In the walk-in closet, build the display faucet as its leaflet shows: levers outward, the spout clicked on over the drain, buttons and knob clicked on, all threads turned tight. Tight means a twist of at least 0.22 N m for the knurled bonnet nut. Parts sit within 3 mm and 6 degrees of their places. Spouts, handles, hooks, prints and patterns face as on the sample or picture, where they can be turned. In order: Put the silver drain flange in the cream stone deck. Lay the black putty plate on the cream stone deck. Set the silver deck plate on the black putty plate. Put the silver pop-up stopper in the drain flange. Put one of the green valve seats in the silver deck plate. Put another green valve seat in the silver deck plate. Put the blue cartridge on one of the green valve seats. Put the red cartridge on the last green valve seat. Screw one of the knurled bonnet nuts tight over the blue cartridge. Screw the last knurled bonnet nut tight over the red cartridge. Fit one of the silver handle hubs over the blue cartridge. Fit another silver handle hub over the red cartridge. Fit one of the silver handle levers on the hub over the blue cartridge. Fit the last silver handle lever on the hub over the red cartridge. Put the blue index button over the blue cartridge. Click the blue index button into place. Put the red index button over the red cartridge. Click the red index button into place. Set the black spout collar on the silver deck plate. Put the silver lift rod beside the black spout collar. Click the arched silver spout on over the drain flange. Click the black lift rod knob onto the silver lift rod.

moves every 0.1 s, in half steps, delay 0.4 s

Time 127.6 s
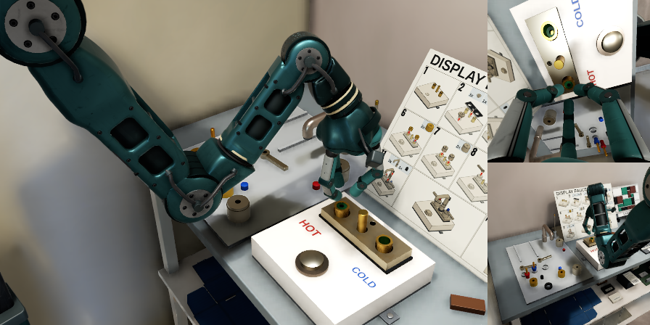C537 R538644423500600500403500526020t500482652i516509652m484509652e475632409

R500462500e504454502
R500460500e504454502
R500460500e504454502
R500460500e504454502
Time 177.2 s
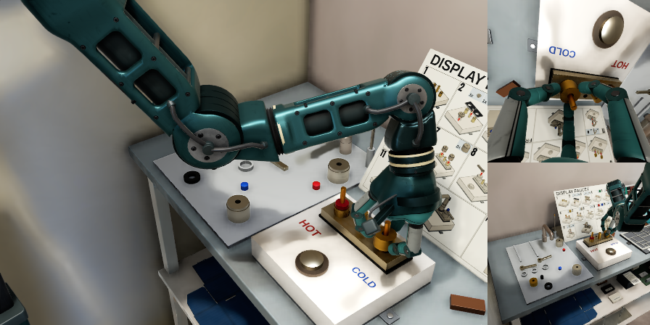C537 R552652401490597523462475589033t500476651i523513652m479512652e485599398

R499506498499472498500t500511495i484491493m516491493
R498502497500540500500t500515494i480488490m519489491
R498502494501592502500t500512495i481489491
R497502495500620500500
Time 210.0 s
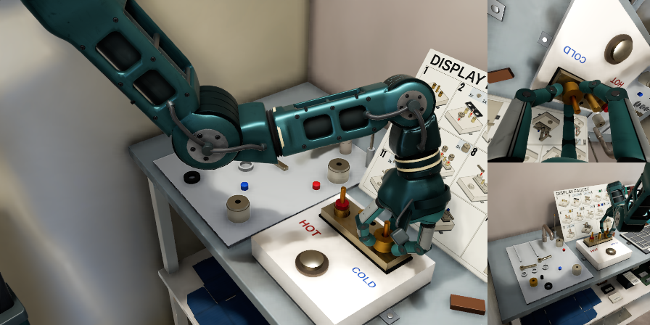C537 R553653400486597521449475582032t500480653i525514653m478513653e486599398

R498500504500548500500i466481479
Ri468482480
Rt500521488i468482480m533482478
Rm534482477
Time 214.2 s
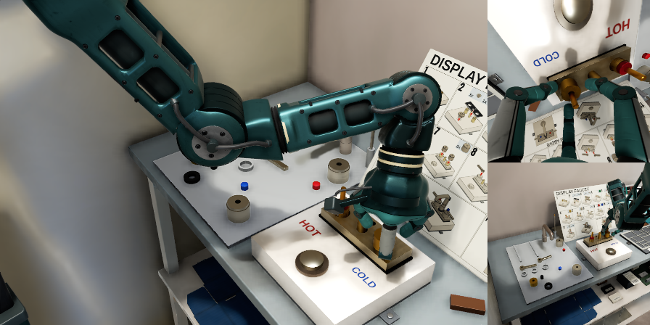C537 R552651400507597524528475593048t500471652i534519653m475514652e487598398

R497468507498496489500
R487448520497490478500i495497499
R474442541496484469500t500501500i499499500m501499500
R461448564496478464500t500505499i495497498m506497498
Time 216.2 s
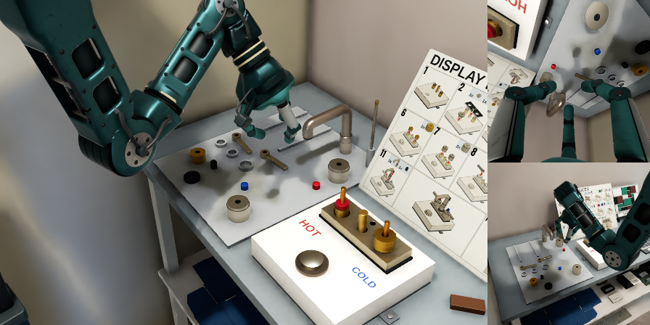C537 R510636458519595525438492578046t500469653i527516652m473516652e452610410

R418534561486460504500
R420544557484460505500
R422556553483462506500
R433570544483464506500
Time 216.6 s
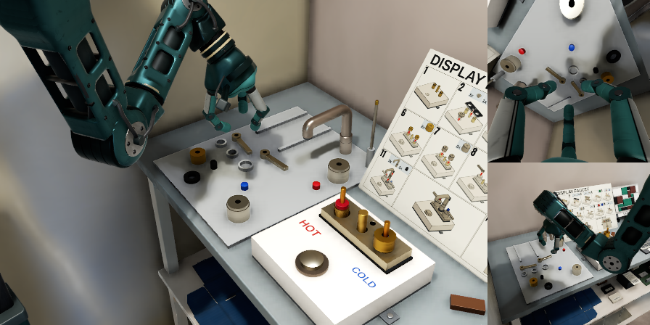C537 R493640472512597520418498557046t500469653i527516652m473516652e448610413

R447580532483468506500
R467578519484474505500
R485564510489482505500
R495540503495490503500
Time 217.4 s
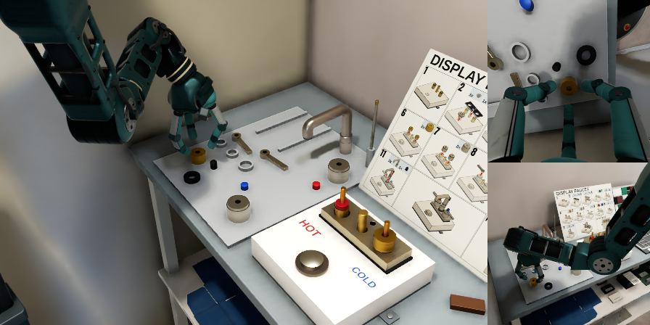C537 R470663486500600500401500517046t500469653i527516652m473516652e444607423

R500504500
R500516500
R498526501
R498532501
R500528500
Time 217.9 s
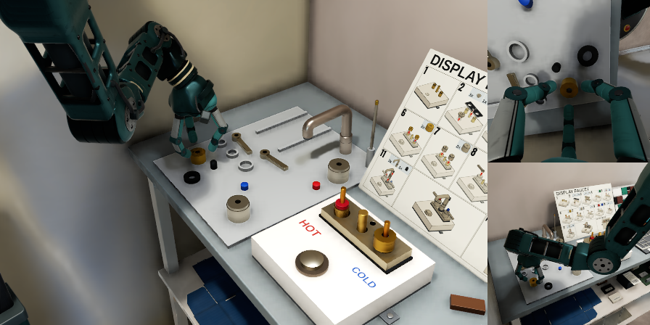C537 R470664486500600500401500516046t500469653i527516652m473516652e444607424

R500520500
hold
hold
Rt500503500i498499500m502499500
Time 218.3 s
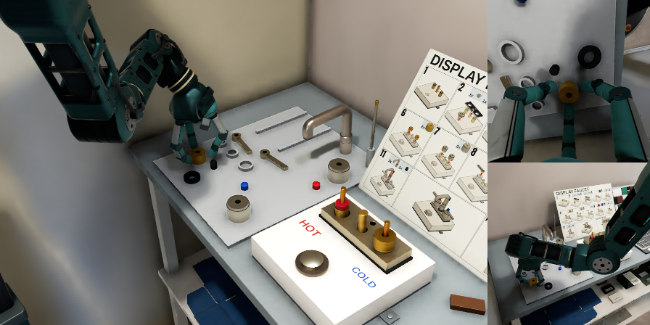C537 R470669486500600500401500516046t500469653i527516652m473516652e444607424

Rt500505500i496498500m504498500
Rt500505500
Rt500505500i496498500m504498500
Rt500505500i496498500m504498500
Rt500505500i496498500m504498500
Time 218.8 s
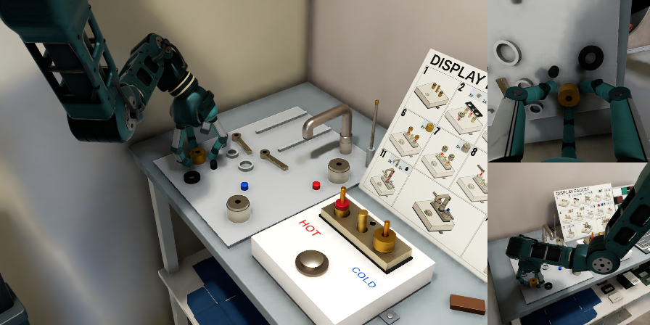C537 R470670486500600500401500516044t500470653i527515652m474515652e444607424

Rt500505500i496498500m504498500
Rt500500499i496498500m499500500
Rt500506498i495497498m506496498
Rt500515493i484491491m517490491
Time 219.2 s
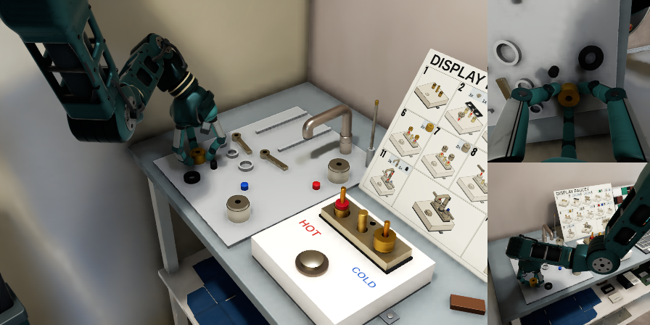C537 R470670486500600500401500516033t500476653i522513652m478513652e444607424

Rt500519492i480489489m522487488
Rt500517492
hold
hold
R502478499
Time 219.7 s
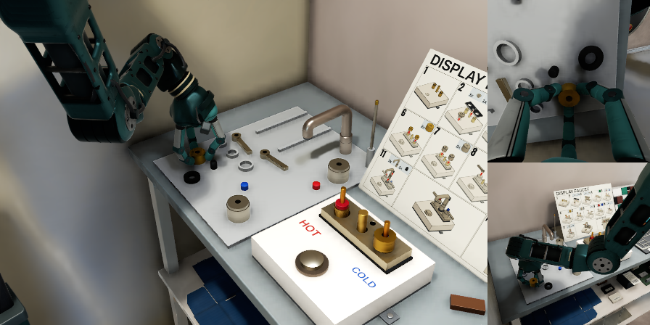C537 R470670486500600500401500516029t500478653i520511652m479512652e444607424

R504454499500502500500
R514428493500506500500
R528414484500508500500t500518492i480488489m522487488
R546414472500508500500t500520490i477487486m524486486
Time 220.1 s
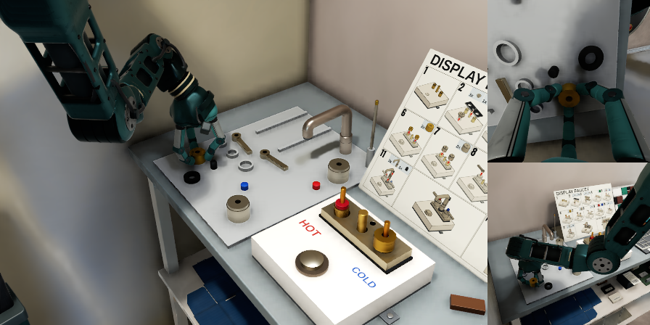C537 R470670486500600500401500516028t500479652i519511652m480512652e444607424

R561424462497508499500t500522488i474485484m527484483
R574438452497508499500t500523488i473485483m528484482
R580452448500510500500
R583466441500510500500
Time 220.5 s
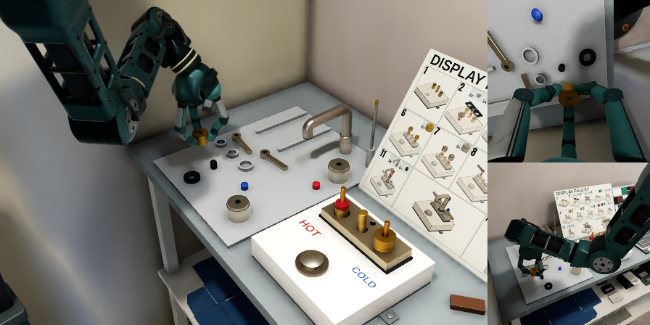C537 R474655484500600501402500520028t500479652i519511652m480512652e445607423

R584472438499510498500
R583478434499510498500
R583484429499510498500
R579490427499510498500
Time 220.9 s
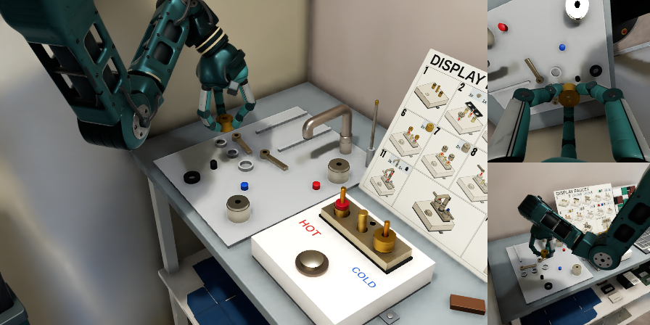C537 R489642474500600501403500526027t500479652i519511652m480512652e449607421

R578494425499510498500
R577496424499510498500
R577498421501510497500
R572500420502508499500
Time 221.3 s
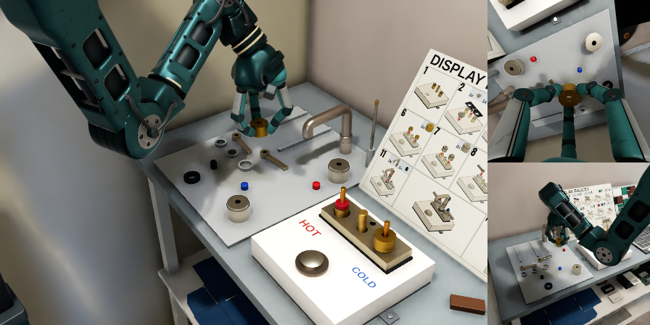C537 R506638460500600500406500533027t500479652i519511652m480512652e454608417

R570504416499508498500
R567506416499508498500
R561508417499508498500
R548514431499506498500
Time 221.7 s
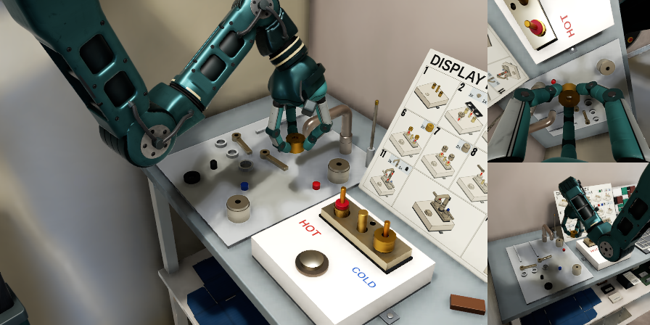C537 R521637445501600501408500539027t500479652i519511652m480512652e459608413

R534520449499504498500
R517530472
R505538490500502500500
R500530500
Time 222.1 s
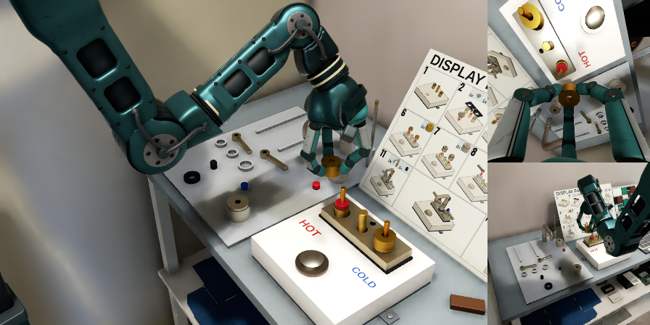C537 R534638427500600500410500544027t500479652i519511652m480512652e464608408

hold
hold
hold
hold
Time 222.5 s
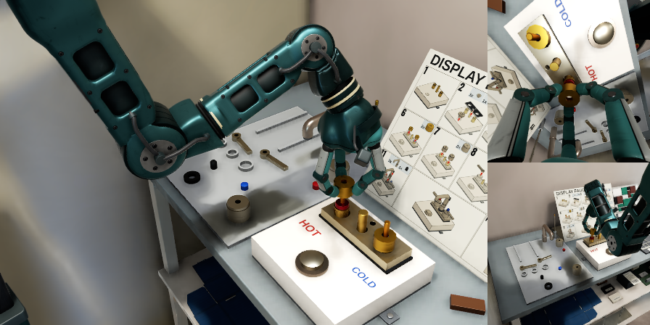C537 R538644422500600501411500546027t500479652i519511652m480512652e464608405

hold
R498504501
R501506502
R501508502
R501508502
R500510500
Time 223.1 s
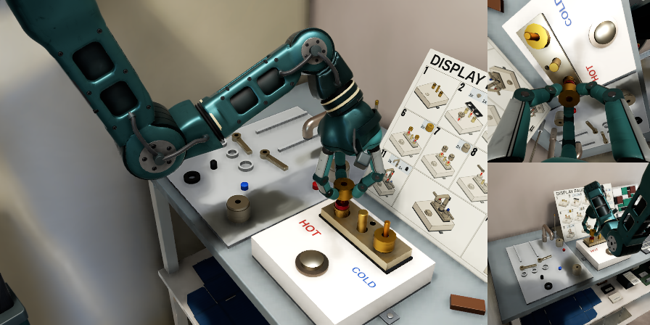C537 R538644422501600500411500546027t500479652i519511652m480512652e464608405

R500512500
R499512498
R499512498
R500512500
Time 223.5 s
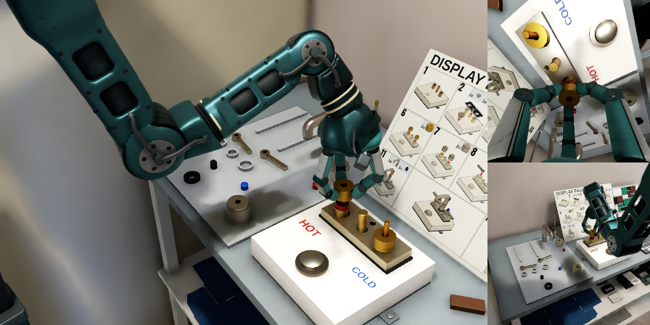C537 R538645423501600500411500546027t500479652i519511652m480512652e464608405

R500512500
R500512500
R499514498
R500514500
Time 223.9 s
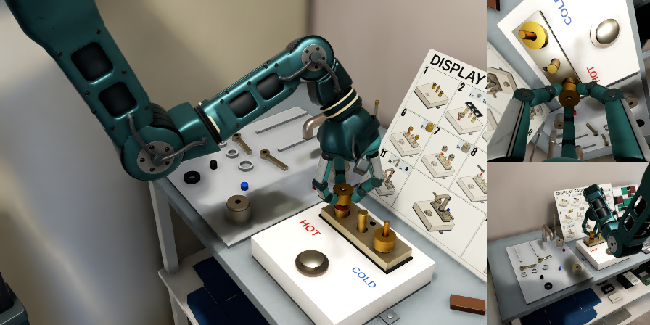C537 R538647422501600500411500546027t500479652i519511652m480512652e463608405

R500512500
R500512500
R500512500i473486482
R500512500i473486482
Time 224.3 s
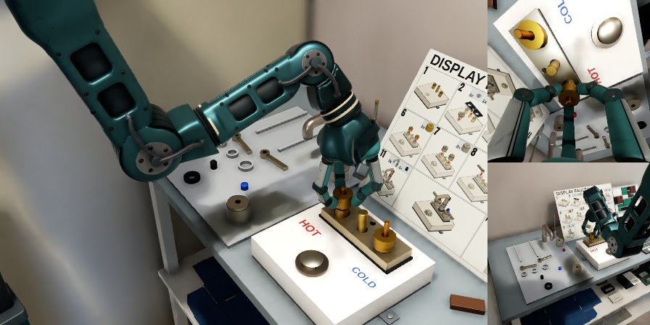C537 R538650422501600500411500546027t500479652i519511652m480512652e463608405

R500510500i473486483m528483482
hold
Ri473486483m528483482
Ri473486483m528483482
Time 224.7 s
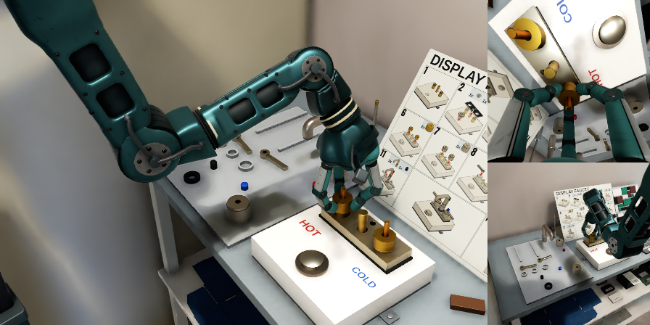C537 R538652422501600500411500546027t500479652i519511651m480512652e462608405

Ri473486483m528483482
R500504500500516500500t500520490i476488486m525485485
R500504500500546500500t500518491i478489488m523486487
R498504501491552489500t500509496i488494495m512493495
R495504503473528470500t500501500i499500500m501500500
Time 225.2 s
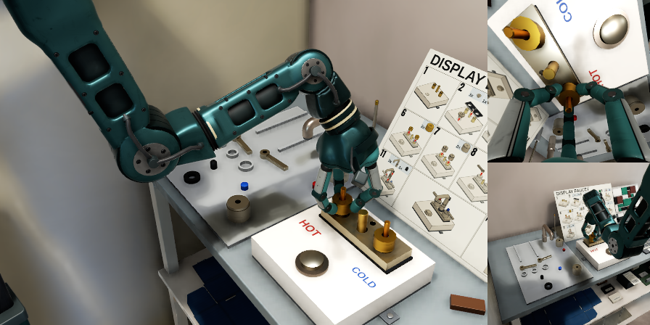C537 R538653423501600501411501546027t500479652i519511651m480512652e462608405

R493500504470488465500t500499500i501500500m499500500
R497496502482450476500t500499500m499501500
R499494498495426492500t500499499i501501500m499501500
R501496497499418498500t500499499i502501500m498501500
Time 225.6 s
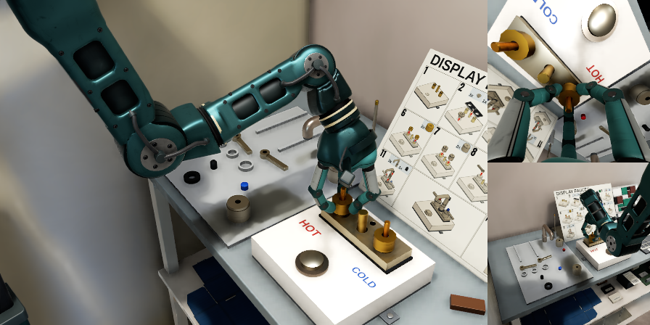C537 R538653423503600498424504565028t500479652i519511651m480512652e464608407

R501502497500418500500t500505498i496497498m505497498
R501510497500418500500t500510497i490494496m511494496
R501510497502434499500t500514495i485491494m516491493
R499508498501460497500t500514494i484491492m517490492
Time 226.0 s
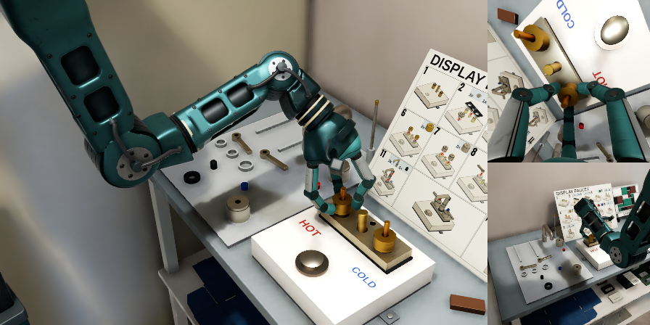C537 R537652423522597489412525542033t500476653i521512652m478513652e453611403

R498508501500502500500
R498508501499546503500i485491493
R499508503499578503500
R501508504498598501500
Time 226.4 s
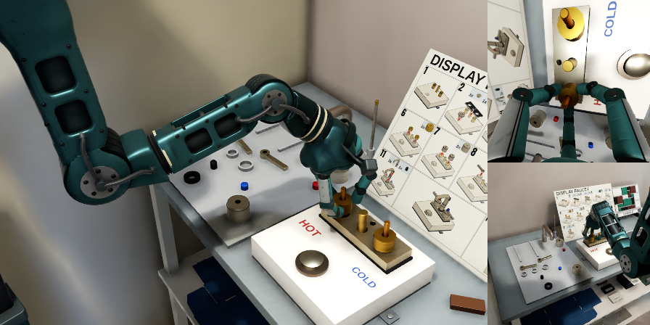C537 R538652423525597502404525491029t500478652i519511651m479512652e445612397

R501508504500610500500
R502508503500616500500
R502508503498618501500
R504508502498618501500
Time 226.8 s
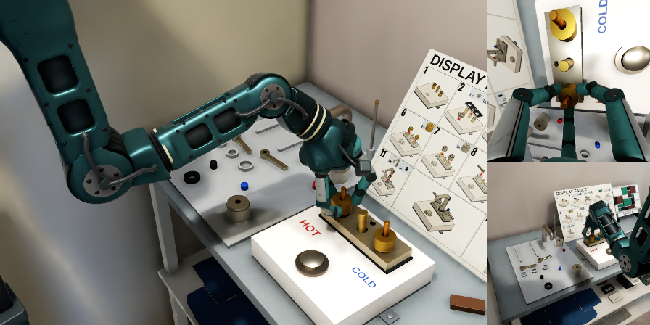C537 R537652423524597497404525512028t500478652i519511651m479512651e447612398

R504506502498612501500t500511496i488493495m513492494
R503506501498574501500t500504498i495497498m505497498
R503506501498524501500t500499500i501500500m499500500
R500502500498466501500t500499500m499501500
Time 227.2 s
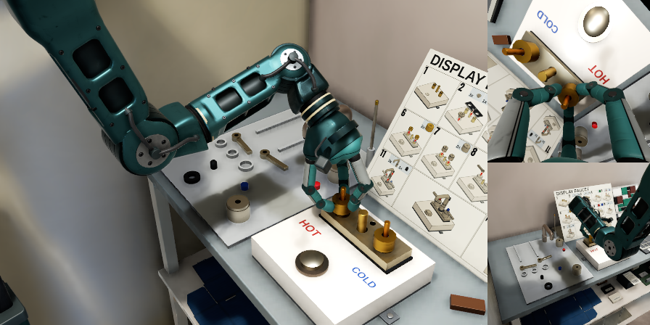C537 R537652423516597482439524575028t500478652i519511651m479512651e463607410

R499498498499422498500t500499500i501501500m498501500
R496496498499398498500t500499500
R498498497499390498500
R498500497499390498500t500500499
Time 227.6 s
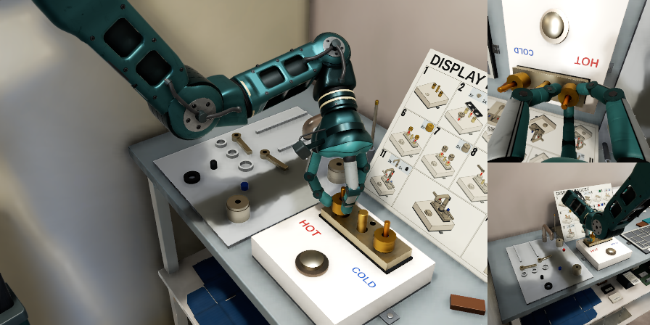C537 R537652423504597476483524595030t500477652i520512651m479512651e476600418

R498502497501390497500t500502500i500500501m500500501
R499506496502398499500t500504501i498499501m502499501
R501510497502406499500t500499501m503498501
R502510499501426497500i496498500m504498500
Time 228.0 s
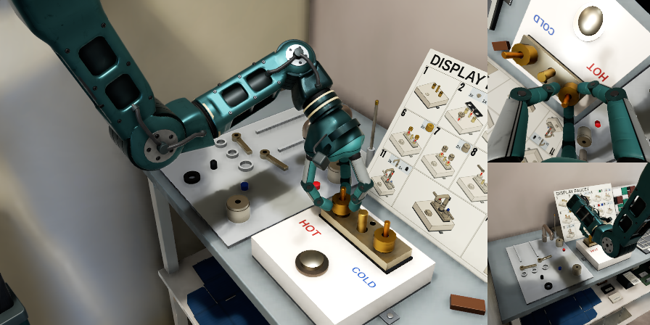C537 R537652423517597483429524567034t500475652i522513651m477513651e460608408

R502506499501456497500t500504498i498499499m502499499
R500504500500496500500t500510497i492495496m509495496
R501506502500542500500t500514495i486492493m514492493
R499506503498574501500t500512496i488493494
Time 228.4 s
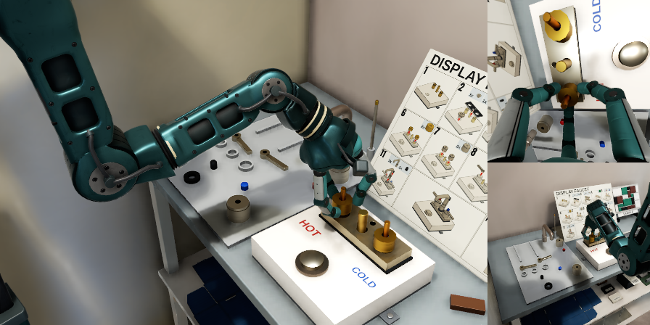C537 R537652423524597499403524503033t500476653i521512652m477513653e447612398

R499504503500596500500t500512495i487493494
R502504503500608500500t500513494i486492493m515492493
R502502503500614500500t500515494i484491492m517491492
R502502503500616500500t500515494i483491492m518490492
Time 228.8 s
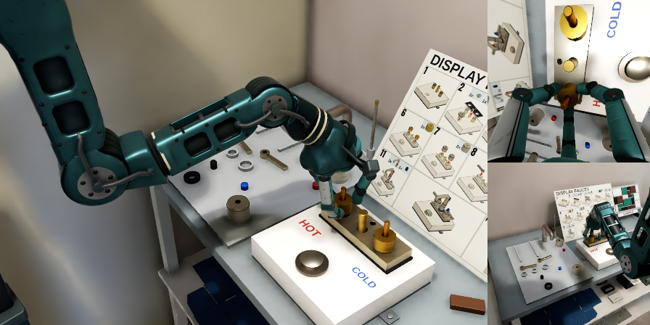C537 R537653423524597501403524496030t500477653i520511652m479512652e446612397

R504502502500616500500
R504502502498612501500t500513495i486492493m515492493
R503502501498576501500t500505498i494497498m506497498
R502502499498526501500t500499500i501500500m499500500
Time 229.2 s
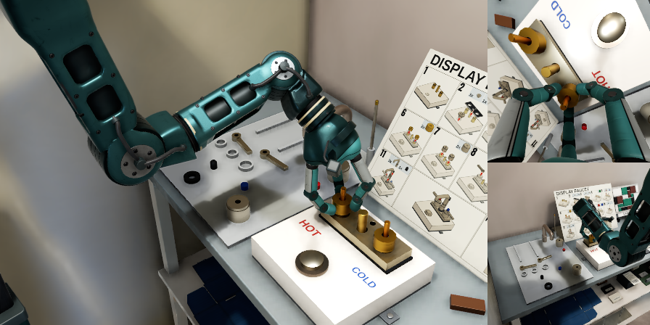C537 R537653423519597485424524561029t500477652i519511652m479512652e458609407

R500498500501468502500t500499500
R499496498503422501500t500498500i501501500m498501500
R497496495502396499500t500498500i501501500m498501500
R497498495499390498500
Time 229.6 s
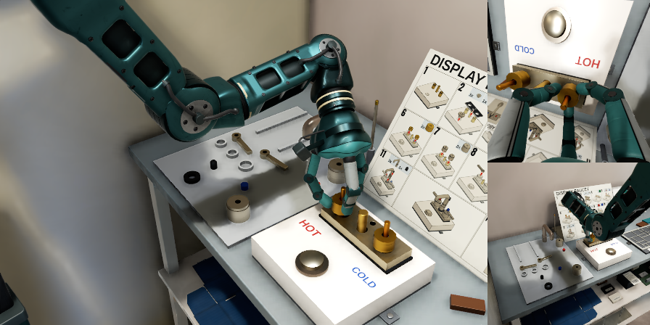C537 R537653423505597475483525595030t500477653i520511652m479512652e476600418

R498500497499390498500i500500499m500500499
R498504497500390500500t500503500i499499500m501499500
R498506497500398500500t500506499i497498500m504498500
R501510497502406499500t500506500m503498501
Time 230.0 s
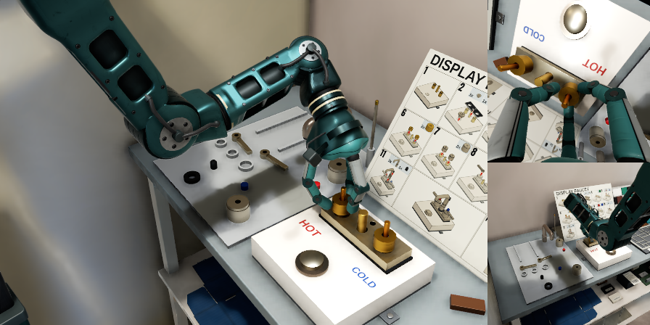C537 R538652423514597480445524580035t500475653i522513652m477513652e465606412

R501510497502422499500t500501499i497498500m499500500
R499508498502452499500t500503499i498499499m503498499
R498508501500492500500t500508496i491495496m511494495
R499508503501538502500t500514495i486492493m518490492
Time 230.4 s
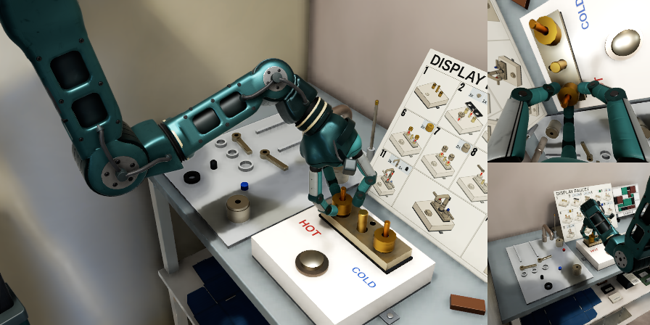C537 R537652423523597494405524520033t500476653i521512652m477513652e449611400

R499506503501570502500t500515494i484491492m519489491
R501506504500594500500t500515494i484491492
R501506504500608500500i484491492
R502504503500614500500
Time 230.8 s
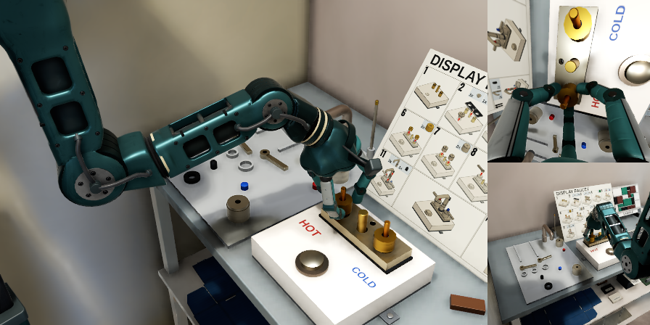C537 R537652422525597503404525487031t500477653i520511652m478513653e445612397

R503504505500616500500
R505504504498616501500
R505504504498616501500t500513494i485492493m517490492
R504502502498582501500t500506498i493496497m508496497
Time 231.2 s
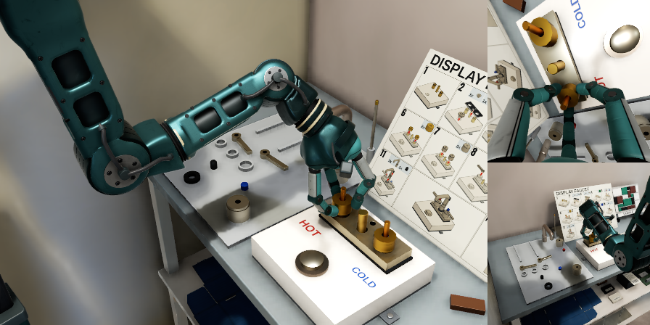C537 R537653423522597490413525542029t500478652i519511651m479512652e453611403

R503502501498534501500t500499500i500500501m500500501
R502500499501474502500i501500500m499501500
R499498498501426502500t500499500i501501500m498501500
R496496498500398500500t500499499i501501499m498501499
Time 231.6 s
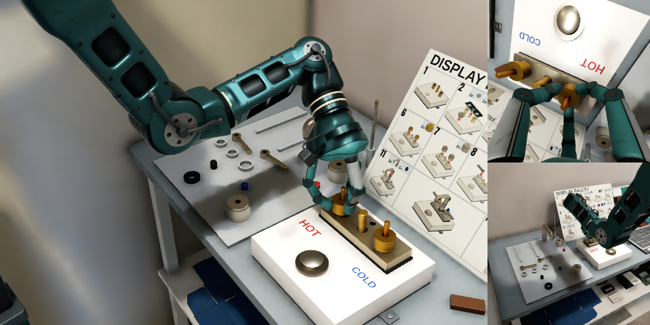C537 R537653423508597477470525592029t500478652i519511651m479512652e472603416

R496498498499390498500t500498499
R498500497501390497500t500498500m500500499
R499502496502392499500i501500501m500500501
R501506497500396500500i498499501m503498501
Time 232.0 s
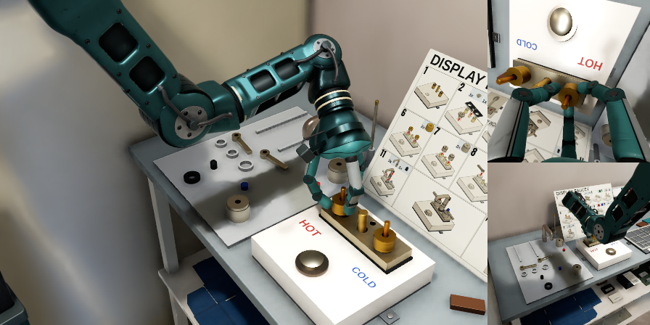C537 R538652423509597478463524590034t500476653i522513652m477513653e471604415

R501510497500404500500i497498501
R501510497501420497500i496498500m505497500
R503506498502450496500i495497500m505497500
R502504499502486499500t500502500i497498499m503498499
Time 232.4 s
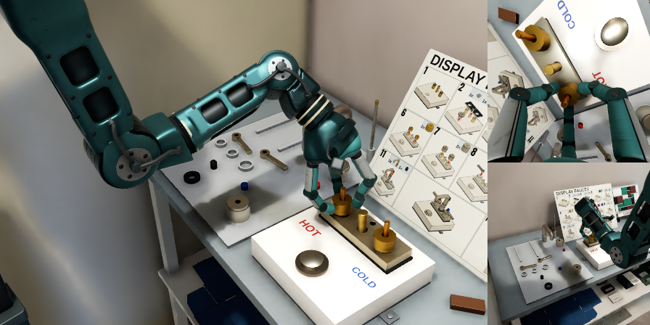C537 R537652423522597490411524539036t500474652i523513652m476514652e453611402

R501504502500534500500t500508497i491495495m510494495
R502506503498570501500t500513495i484491491m516490491
R502504503500592500500t500515494i483490491m519489490
R504502502500604500500
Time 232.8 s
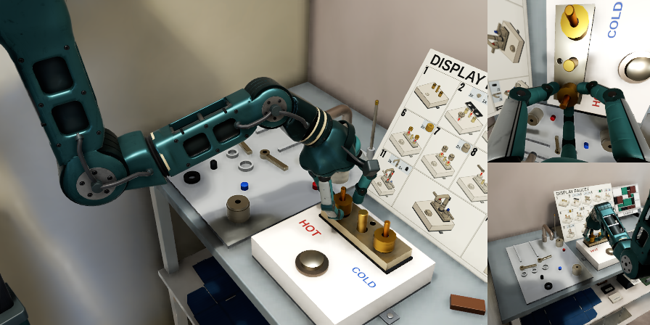C537 R537653423525597503404525487033t500474653i521512653m479512653e445612397

R504502502500612500500
R504502502498616501500
R506502501498616501500t500513494i483490491
R506502501498616501500
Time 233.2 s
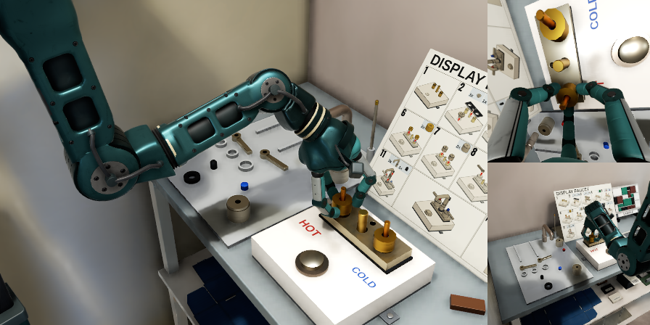C537 R537653423524597494406524524029t500476652i519511652m480512652e449611400

R503500498498586501500
R502500496498544501500
R501500497
hold
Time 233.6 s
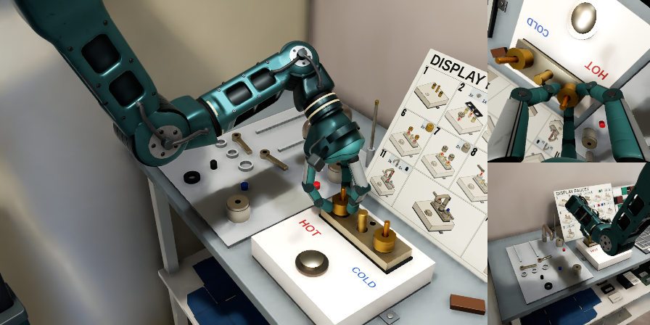C537 R537653423513597479451524584029t500476652i519511652m480511652e467606413

Rt500512495i483491492m516491492
R499502496500498500500t500506498i492495497m508496497
R499502496503494501500t500499500i500500501m501500500
R499500496503466501500i501500500m499500500
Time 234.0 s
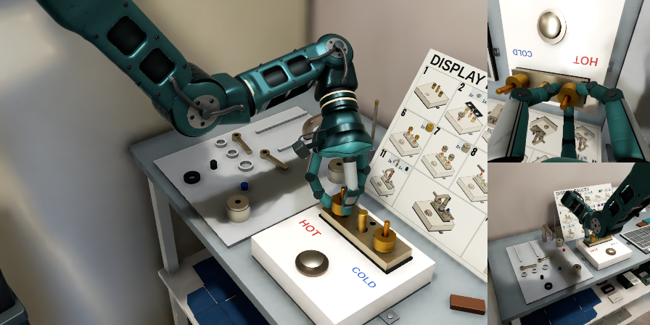C537 R538653423503597475487525596029t500476652i520511652m480511652e477600419

R498496494501428502500t500498500i501501500m499501500
R497496495500400500500t500498500i501500499
R495498496500390500500t500499500m499500499
R495502496500388500500
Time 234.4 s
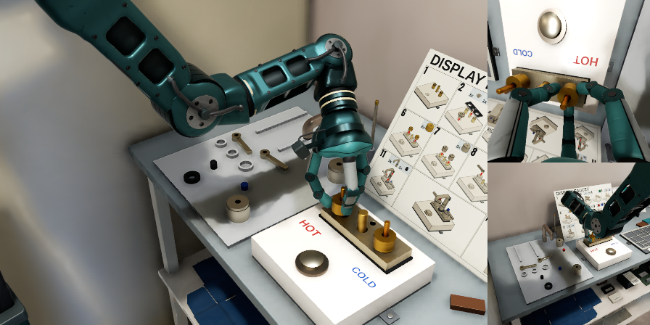C537 R538653423504597475486525596031t500476652i520512653m480512653e477600419

R498504497500388500500m501499499
R498506497502392499500t500504500i496498500m501500500
R499510496502398499500
R501510497502416499500t500504500i496498500
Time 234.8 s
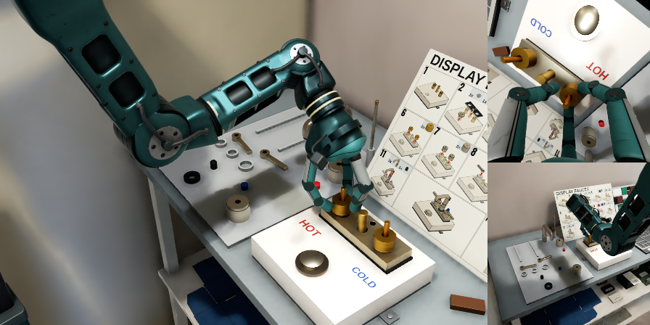C537 R538652423516597483434524571036t500474652i522513652m477513653e462608409

R502506499502446496500t500499500i496498500
R501504502502486499500t500501500i499500500
R499506503500534500500t500506498i493496497m509495497
R501504504500568500500t500510496i490494495m512493495
